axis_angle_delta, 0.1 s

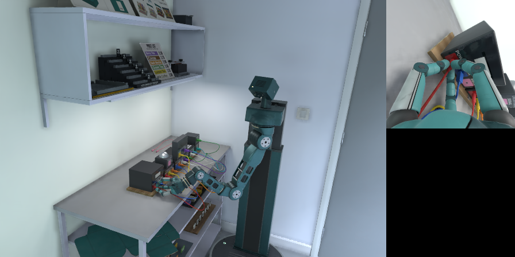R 401 -480 882, 7 -95 -30, -86 -21 46, 5, tips 0 -11 151, 8 5 150, -10 6 151. Base. Camera 1621 220 1671, -88 -36 -30, -39 92 4

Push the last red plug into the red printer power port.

position: 0.0 -0.5 0.0; rotation: -0.97 -0.24 0.05 0.2; gripper: 1.4; thumb: -0.2 2.2 -1.4; index: -2.1 -1.2 -1.6; middle: 2.4 -2.1 -2.1
base: 0.0 0.0 0.0
